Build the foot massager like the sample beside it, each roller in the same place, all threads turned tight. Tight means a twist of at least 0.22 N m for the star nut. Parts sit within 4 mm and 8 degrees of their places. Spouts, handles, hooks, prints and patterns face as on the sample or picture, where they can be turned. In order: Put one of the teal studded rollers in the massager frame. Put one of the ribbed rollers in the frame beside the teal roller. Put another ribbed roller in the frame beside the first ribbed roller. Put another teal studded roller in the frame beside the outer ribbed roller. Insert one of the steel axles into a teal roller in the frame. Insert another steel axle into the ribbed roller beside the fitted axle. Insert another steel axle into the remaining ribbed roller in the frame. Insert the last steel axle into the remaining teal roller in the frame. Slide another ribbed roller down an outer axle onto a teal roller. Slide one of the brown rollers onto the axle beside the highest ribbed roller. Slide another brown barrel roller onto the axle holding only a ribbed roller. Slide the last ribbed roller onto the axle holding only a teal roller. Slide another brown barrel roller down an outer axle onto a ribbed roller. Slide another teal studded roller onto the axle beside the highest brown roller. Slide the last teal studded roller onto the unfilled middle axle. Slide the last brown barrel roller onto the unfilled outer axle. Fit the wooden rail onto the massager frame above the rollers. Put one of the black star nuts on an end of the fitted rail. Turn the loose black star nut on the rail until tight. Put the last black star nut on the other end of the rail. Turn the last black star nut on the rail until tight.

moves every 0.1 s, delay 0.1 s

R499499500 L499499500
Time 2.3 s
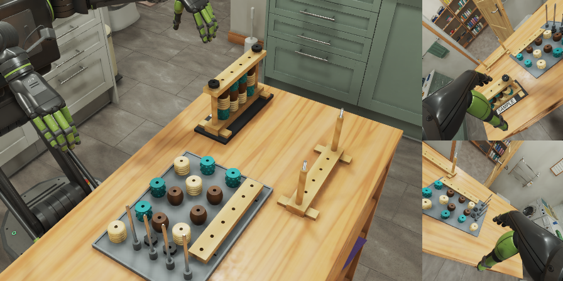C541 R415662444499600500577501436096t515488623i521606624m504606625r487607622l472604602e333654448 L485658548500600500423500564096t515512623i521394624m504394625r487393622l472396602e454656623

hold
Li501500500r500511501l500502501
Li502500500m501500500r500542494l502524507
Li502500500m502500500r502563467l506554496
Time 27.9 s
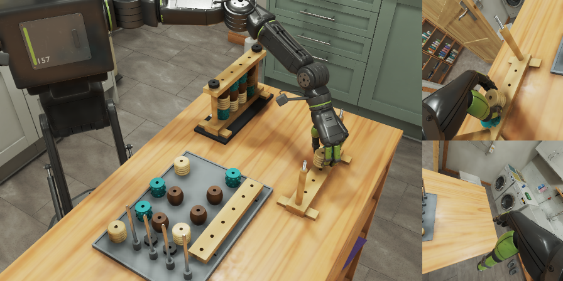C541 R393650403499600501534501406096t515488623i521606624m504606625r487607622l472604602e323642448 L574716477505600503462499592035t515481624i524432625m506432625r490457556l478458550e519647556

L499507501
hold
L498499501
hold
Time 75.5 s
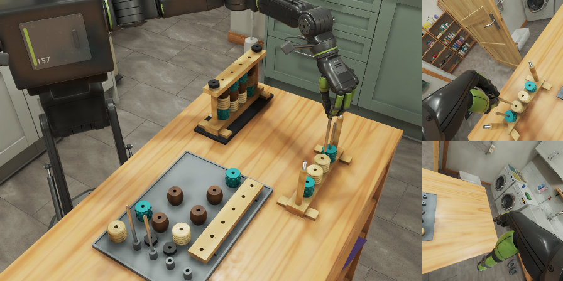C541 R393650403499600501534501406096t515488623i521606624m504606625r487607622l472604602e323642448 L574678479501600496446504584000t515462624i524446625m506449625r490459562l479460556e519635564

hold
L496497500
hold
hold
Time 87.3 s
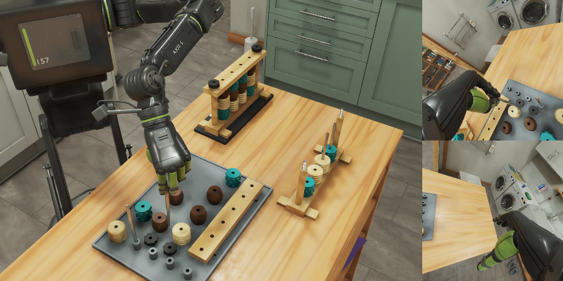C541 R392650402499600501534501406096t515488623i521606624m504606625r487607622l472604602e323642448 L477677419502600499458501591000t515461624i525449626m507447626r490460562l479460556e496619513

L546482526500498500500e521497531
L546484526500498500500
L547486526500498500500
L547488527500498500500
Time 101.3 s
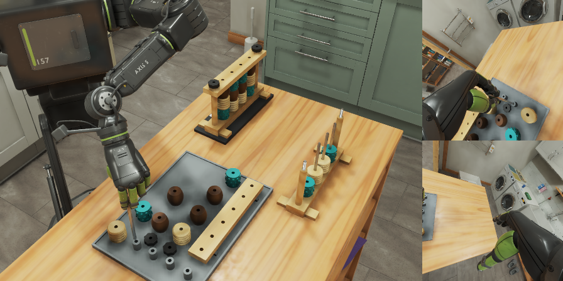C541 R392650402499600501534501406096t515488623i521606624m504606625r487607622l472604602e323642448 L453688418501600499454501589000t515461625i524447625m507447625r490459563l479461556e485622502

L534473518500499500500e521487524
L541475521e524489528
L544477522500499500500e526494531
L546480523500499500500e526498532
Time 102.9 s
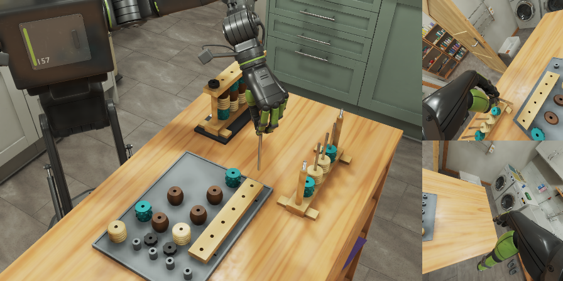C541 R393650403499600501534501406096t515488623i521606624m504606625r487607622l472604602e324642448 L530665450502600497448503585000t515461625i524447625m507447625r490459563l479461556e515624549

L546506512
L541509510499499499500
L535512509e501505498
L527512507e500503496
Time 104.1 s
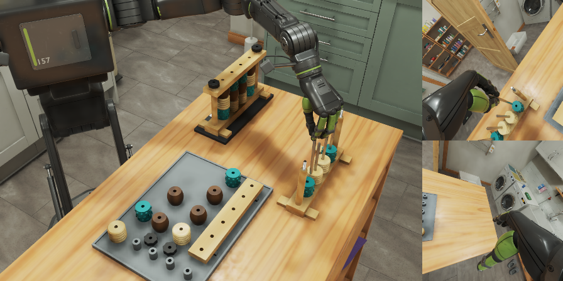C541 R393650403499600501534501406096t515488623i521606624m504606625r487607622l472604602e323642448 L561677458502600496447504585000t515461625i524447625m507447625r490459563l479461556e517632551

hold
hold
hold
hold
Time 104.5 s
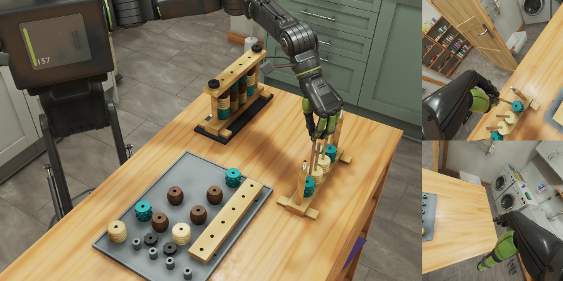C541 R393650403499600501534501406096t515488623i521606624m504606625r487607622l472604602e323642448 L561677457502600496447504585000t515461625i524447625m507447625r490459563l479461556e517632550

L497498501
L496498501
hold
hold
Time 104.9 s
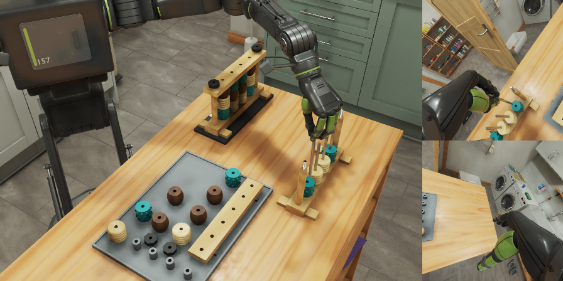C541 R393650403499600501534501406096t515488623i521606624m504606625r487607622l472604602e324642448 L560677457502600496447504585000t515461625i524447625m507447625r490459563l479461556e517632551

hold
L499499501
L498501501
L498505502
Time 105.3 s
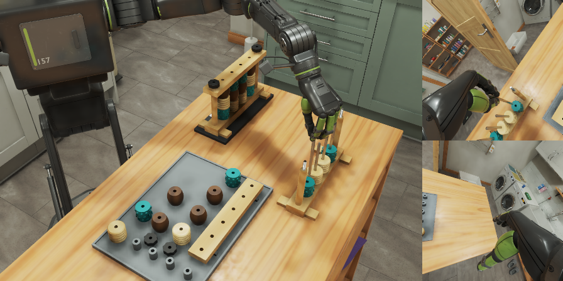C541 R393650403499600501534501406096t515488623i521606624m504606625r487607622l472604602e324642448 L560678458502600496447504585000t515461625i524447625m507447625r490459563l479461556e517632551

L498507502
L498508502
L498507501
L498507501
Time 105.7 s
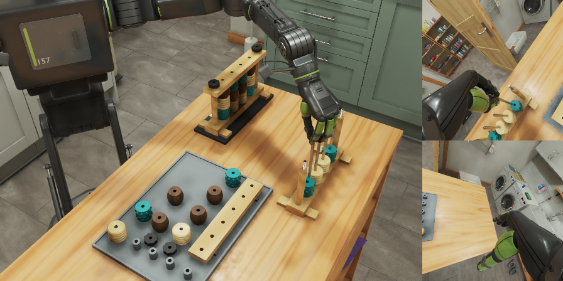C541 R393650403499600501534501406096t515488623i521606624m504606625r487607622l472604602e324642448 L560681458502600496447504585000t515461625i524447625m507447625r490459563l479461556e518633551

L498507501
L499507501
L499507501
L499505501
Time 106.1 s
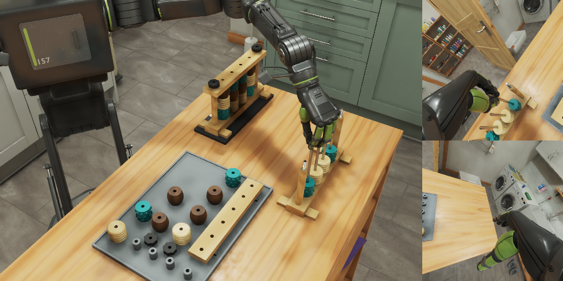C541 R393650403499600501534501406096t515488623i521606624m504606625r487607622l472604602e324642448 L560685458502600496447504585000t515461625i524447625m507447625r490459563l479461556e518635551

L498503501
hold
hold
hold
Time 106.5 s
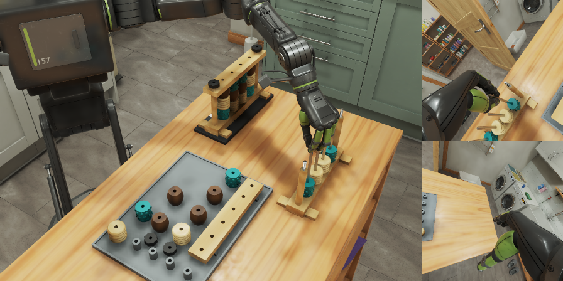C541 R393650403499600501534501406096t515488623i521606624m504606625r487607622l472604602e324642448 L560687458502600496447504585000t515461625i524447625m507447625r490459563l479461556e518635551

L499501500
L499505499501499500500
L499510498502500501500
L499514497503500501500
L499514498
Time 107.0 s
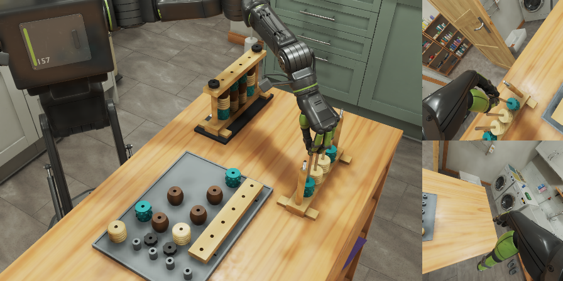C541 R393650403499600501534501406096t515488623i521606624m504606625r487607622l472604602e323642448 L560690457501600498447503584000t515461625i524447625m507447625r490459563l479461556e518636550

L499511500
L499510501
L499509502
L498508501
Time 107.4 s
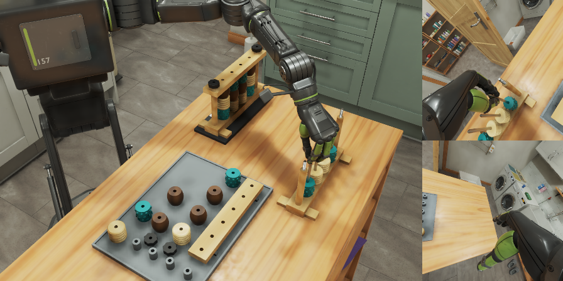C541 R393650402499600501534501406096t515488623i521606624m504606625r487607622l472604602e324642448 L560696457501600499446501584000t515461625i524447625m507447625r490459563l479461556e518638548

L498506501
L498503500
Le499497495
hold
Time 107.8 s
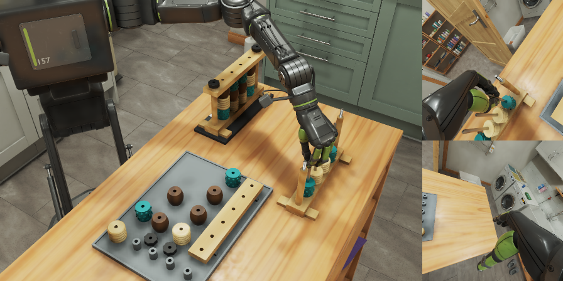C541 R393650403499600501534501406096t515488623i521606624m504606625r487607622l472604602e323642448 L560699457501600499446501584000t515461625i524447625m507447625r490459563l479461556e518639547

hold
Li500501500
L499498501500499500500t500499500m500501500
Lt500501500i500499500m500499500
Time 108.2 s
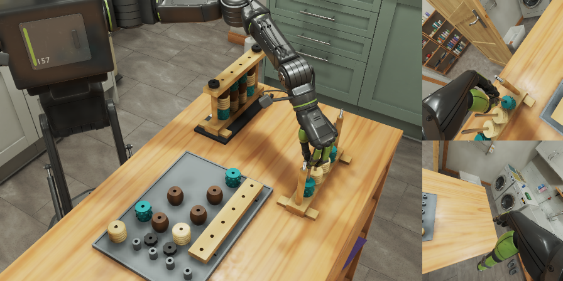C541 R393650403499600501534501406096t515488623i521606624m504606625r487607622l472604602e323642448 L560699457501600499446501584000t515461625i524447626m507447625r490459563l479461556e518638547

L498496501500501499500t500503500i500496500m500497500
L498493501t500505500i501493501m500495500
L498489501t500516499i500484499m500484499r500500502l500500501
L498480501t500525500i500475500m500478500l500500502
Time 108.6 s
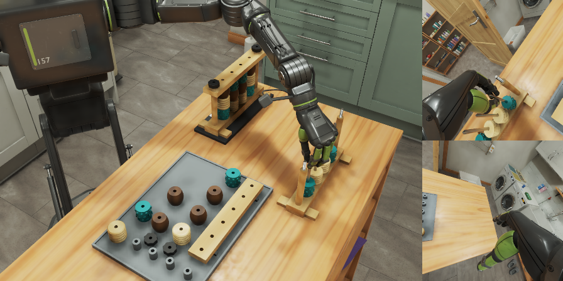C541 R393650402499600501534501406096t515488623i521606624m504606625r487607622l472604602e323642448 L560698457501600499447501585006t515464625i524443626m507444626r490459563l479461556e518638547

L497471501t500526500i500474499m500477500
L491466499i499482500m500482500r500500502l500500502
L483466497500501500500
L470472493500502500500r500501501
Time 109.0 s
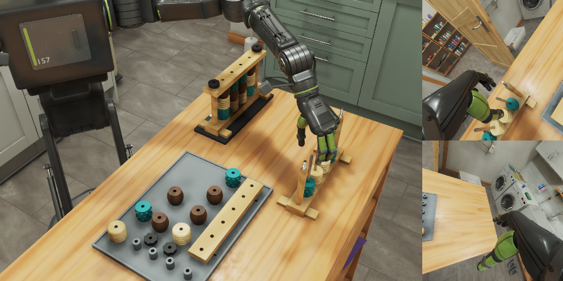C541 R393650403499600501534501406096t515488623i521606624m504606625r487607622l472604602e323642448 L558686456501600499447501585063t515493625i524414626m507415625r490459565l478461559e517633549

L458481491500503500500e498488499
L450492488501504501500e497490497
L446499487501505501500e497493494
L445505487500506500500e497495491
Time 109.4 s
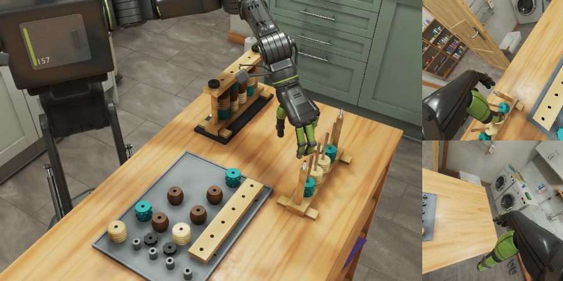C541 R393650403499600501534501406096t515488623i521606624m504606625r487607622l472604602e323642448 L541680451501600500451501587067t515494625i523412626m507413625r490460566l478461559e516629548

L446509488500507500500m499500500e497497489
L446511487500507500500e496498485
L446512487500506501500e495498483
L447514488500506501500e493498479
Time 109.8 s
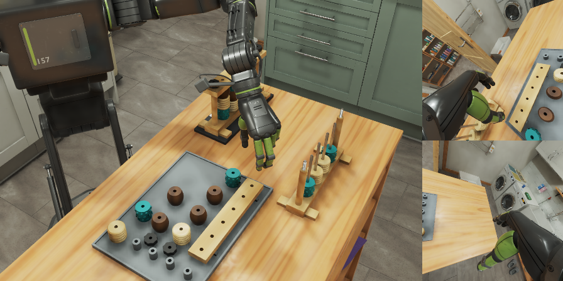C541 R393650403499600501535501406096t515488623i521606624m504606625r487607622l472604602e324642448 L521684446501600500459501591067t515494625i523412626m506413625r490460566l478461559e515628545

L448515488500506500500e492498477
L447515488500507500500e490499473
L447515488500507501500e489500472
L448517488500506501500e487503470
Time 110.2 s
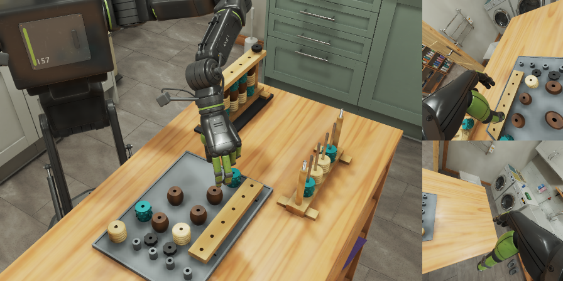C541 R393650402499600501534501406096t515488623i521606624m504606625r487607622l472604602e324642448 L496691439501600500469500595067t515494625i523412626m506413625r490460566l478461559e511627533

L449517488499506500500e485503469
L448518488499506500500
L449518488500506500500
L449518488500506500500
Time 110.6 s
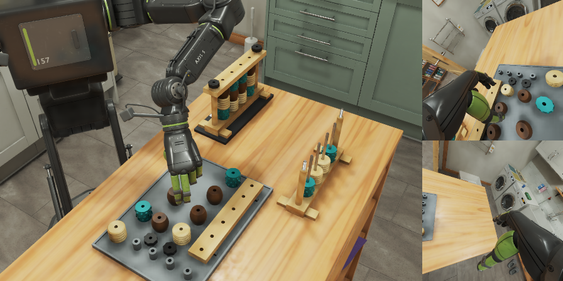C541 R392650402499600501534501406096t515488623i521606624m504606625r487607622l472604602e324642448 L477698434500600499476501597067t515494625i523412626m506413625r490460566l478461559e507628523

L449518488499506500500e477509468
L451518489499505501500e474509468
L454517490500504501500e474510471
L461514492e475509475
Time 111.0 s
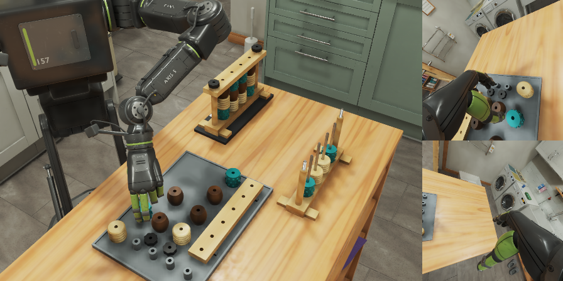C541 R392650402499600501534501406096t515488623i521606624m504606625r487607622l472604602e323642448 L453707428500600500485500599067t515494625i523412626m506413625r490460566l478461559e494633506

L469511494500501500500e480510481
L480507496e486509487
L488504499e491505492
hold
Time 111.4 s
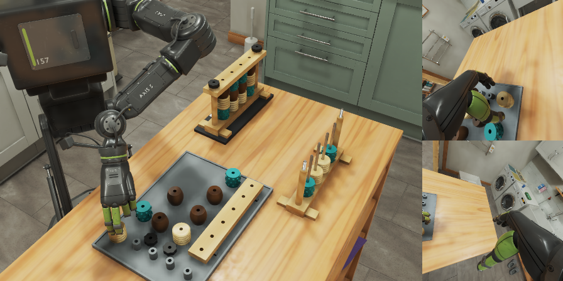C541 R392650402499600501535501406096t515488623i521606624m504606625r487607622l472604602e323642448 L441712425500600500486500599067t515494625i523412626m506413625r490460566l478461559e489636501

hold
L501499501
L500499501
hold
hold
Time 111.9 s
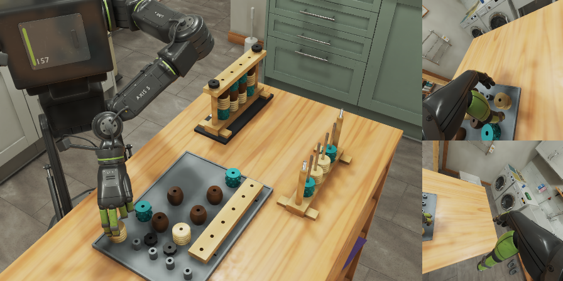C541 R392650402499600501534501406096t515488623i521606624m504606625r487607622l472604602e323642448 L440713424500600500486500599067t515494625i523412626m506413625r490460566l478461559e488636500

L501499501
L502499502
hold
hold
hold
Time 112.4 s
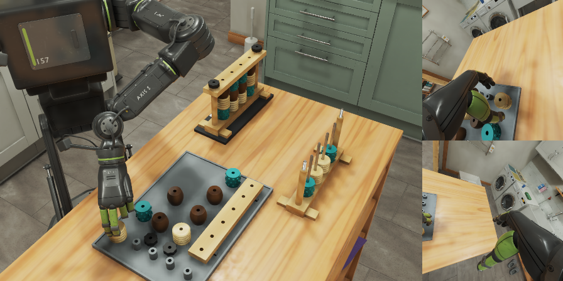C541 R392650402499600501534501406096t515488623i521606624m504606625r487607622l472604602e323642448 L441713425500600500486500599067t515494625i523412626m506413625r490460566l478461559e488636500

L500502501t500497500i500503500m500505500
L500506501
L500512501t500497500m500505500
L500516501499501500500t500497500i500503500m500505500
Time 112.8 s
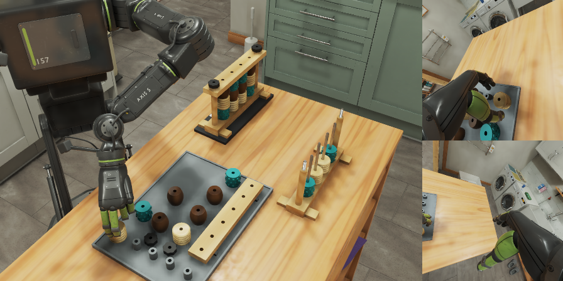C541 R392650402499600501534501406096t515488623i521606624m504606625r487607622l472604602e323642448 L441715424500600500486500599061t515492625i523415626m506417625r490460566l478461559e488637500

L500519501t500497500i500503500m500505500
L501519501t500497500i500504500m500505500
L500514501t500497500i500504500m500505500
L500508501t500496500i500504500m500505500e496503497
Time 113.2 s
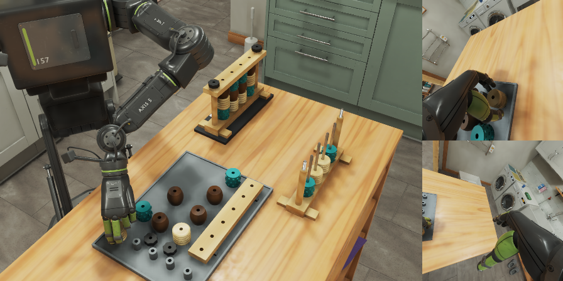C541 R392650402499600501534501406096t515488623i521606624m504606625r487607622l472604602e323642448 L441723424500600499487501599053t515489625i523419626m506423625r490460566l478461559e487642499

Lt500496500i500505500m500505500e496500497
Lt500496500i500505500m500505500
Lt500495500i500506500m500505500
Lt500495500i500506500m500505500
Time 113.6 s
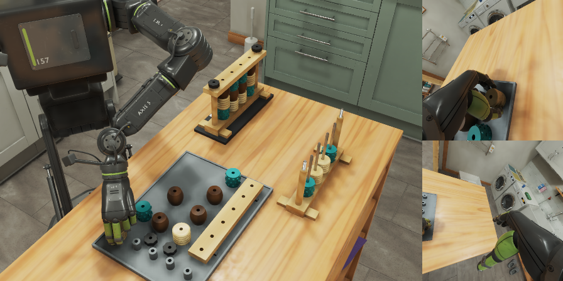C541 R392650402499600501534501406096t515488623i521606624m504606625r487607622l472604602e323642448 L441724424500600499487501599041t515484625i523426626m506430625r490460566l478461559e487643499

Lt500495500i500506500m500505500
L501499502500499500500t499505499i500492499m501486499
Lt499506499m501484498
L500499501t499506499i500491500m501485499
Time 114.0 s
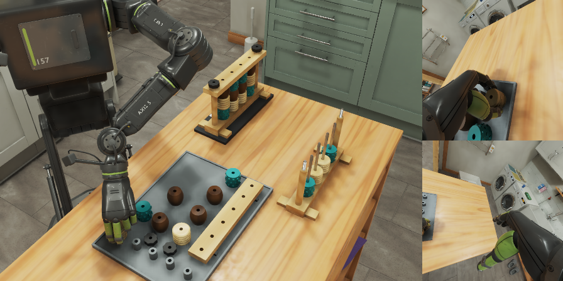C541 R392650402499600501534501406096t515488623i521606624m504606625r487607622l472604602e323642448 L441724424500600499486501599045t515484625i523425625m506424625r490460566l478461559e487643499

Lt500502500m500497500
Lm500502501
L500499501500501500500
Lt500499500m500502500
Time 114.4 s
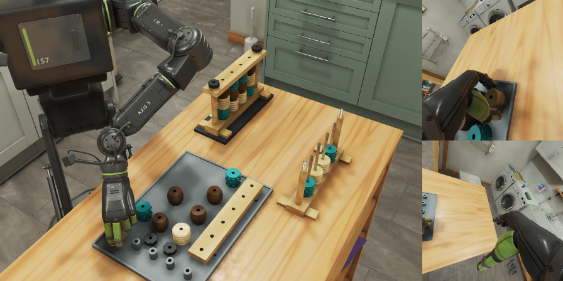C541 R392650402499600501534501406096t515488623i521606624m504606625r487607622l472604602e323642448 L441724424500600499486501599055t515488624i523419626m507417625r490460566l478461559e487643499

hold
hold
L500499502500499500500t500495500i500505500m500505500
hold
Lt500495500i500505500m500505500
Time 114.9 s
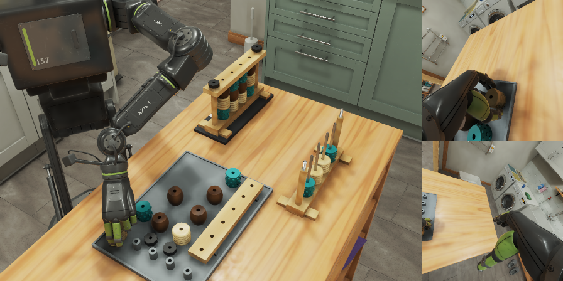C541 R392650402499600501534501406096t515488623i521606624m504606625r487607622l472604602e323642448 L441724424500600499486501599047t515484624i523423626m507422625r490460566l478461559e487643499

Lt500496500i500506500m500505500
Lt500496500i500506500m500505500
Lt500496500i500506500m500505500
Lt500496500m500505500
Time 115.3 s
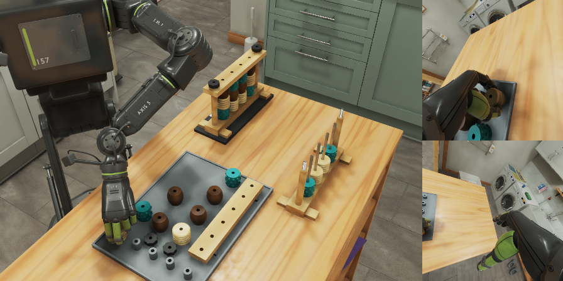C541 R392650402499600501534501406096t515488623i521606624m504606625r487607622l472604602e323642448 L441724424500600499486501599037t515481624i524429626m507428625r490460566l478461559e487643499

Lt501500500i500502499m499500500
Lt501495499i500504499m500501499
Lt501489498i500506498m500503498r500500497l501500498
L501495501t501486497i499507498m500506498
L501489501i499507499r500500497l501500497
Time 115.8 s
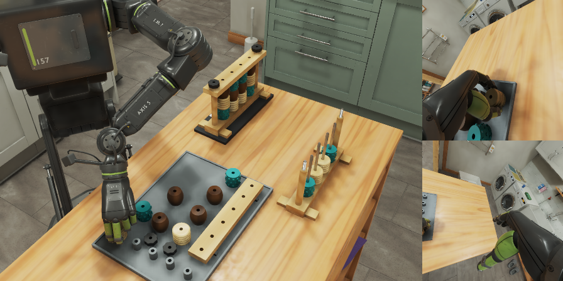C541 R392650402499600501534501406096t515488623i521606624m504606625r487607622l472604602e323642448 L441724424500600500486500599036t515480624i524430625m506429625r490460565l479461559e487643499

L503481502r500500497
L507474505l500500498
L519471510i499508498r500500497l500500498
L531471514e522479522
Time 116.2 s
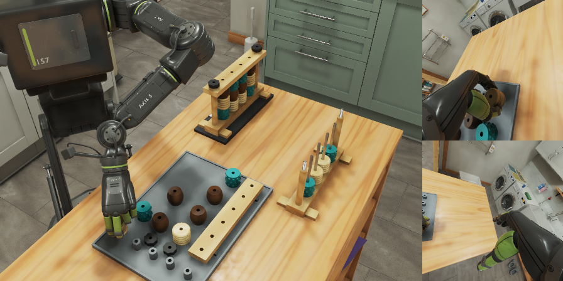C541 R392650402499600501534501406096t515488623i521606624m504606625r487607622l472604602e323642448 L442718425500600499486501599035t515479624i524430626m506429625r491460561l479461556e489639501

L540474518r500500497l500499498
L545477521
L548480522r499499498l500499498
L548482522500499500500e525491537
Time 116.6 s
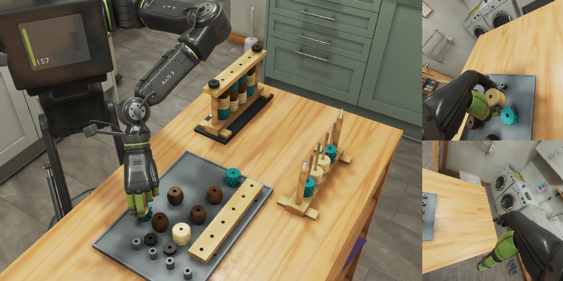C541 R392650402499600501534501406096t515488623i521606624m504606625r487607622l472604602e324642448 L458707432500600499486501599035t515480624i524431625m506429625r491460558l479460553e500632513

L547484522e522492537
L547485522500499500500t501487498r500499499l500499499
L548486522
L549486522501499500500
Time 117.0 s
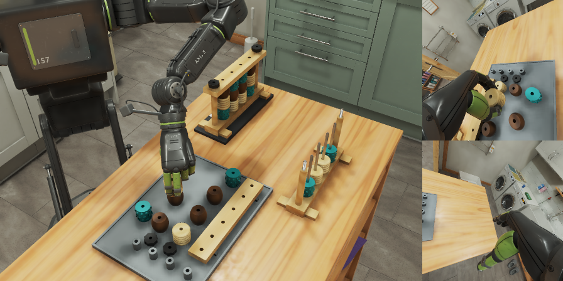C541 R392650402499600501535501406096t515488623i521606624m504606625r487607622l472604602e323642448 L478700441500600499485501599035t515480624i524431625m506429625r490459557l478459552e511629531

L549486522501498500500i499507499r500498499l500500499e512501536
L548486522e509502533
L548487522500499499500e508505533
L548487522e506506529
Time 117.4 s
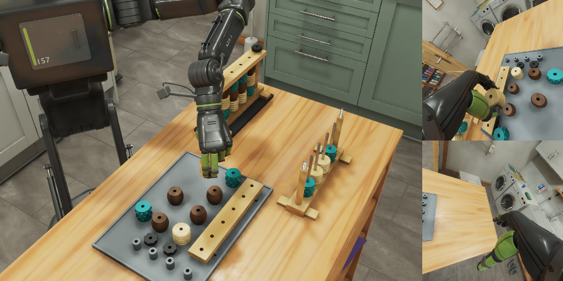C541 R393650403499600501534501406096t515488623i521606624m504606625r487607622l472604602e324642448 L502694452499600499483501599035t515480624i524431626m506429625r490457556l478458551e517631551

L548487521500499499500
L548487521500499500500
L548487522500499500500
L548488522
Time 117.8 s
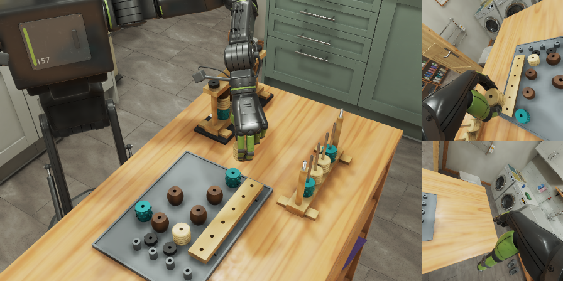C541 R393650403499600501534501406096t515488623i521606624m504606625r487607622l472604602e324642448 L520690460500600499482501598035t515480624i524431626m506429625r490457556l478458551e519634560

L547488522500499499500
L547488522
L547487522e500499504
L548487522500499500500
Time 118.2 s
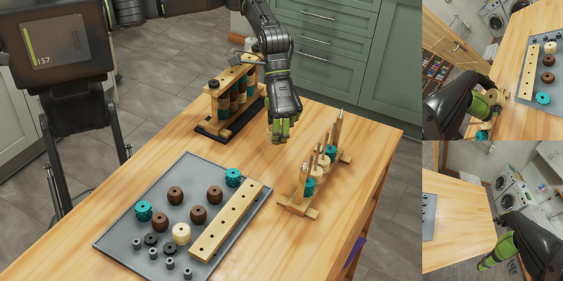C541 R393650403499600501534501406096t515488623i521606624m504606625r487607622l472604602e324642448 L544684471500600499481501598035t515480624i524431626m506429625r490457556l478458551e519637568

L548486521
L547488521501499499500
L545488520
L542488520500499499500
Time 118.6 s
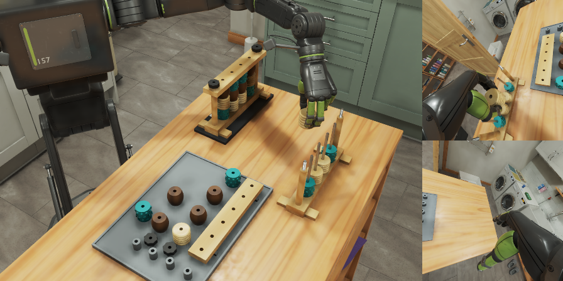C541 R393650403499600501534501406096t515488623i521606624m504606625r487607622l472604602e324642448 L562680479500600499479501598035t515480624i524431626m506429625r490457556l478458551e519636567

L535489517
L528491514
L518493509
L510495506
